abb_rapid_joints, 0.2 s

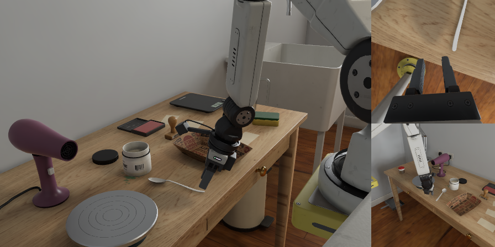R joints 35 51 118 -86 -20 27, 467 -172 68, 35 17 -92, 44 -90 0, 28. Camera 87 416 501, 55 -75 -38, -81 -58 -3
MoveAbsJ [34.9,51.4,118.2,-86.2,-19.8,26.8], vmax, fine, tool0;
g_MoveTo 27.5;

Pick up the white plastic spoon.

MoveAbsJ [34.6,53.1,114.5,-87.5,-19.9,32.5], vmax, fine, tool0;
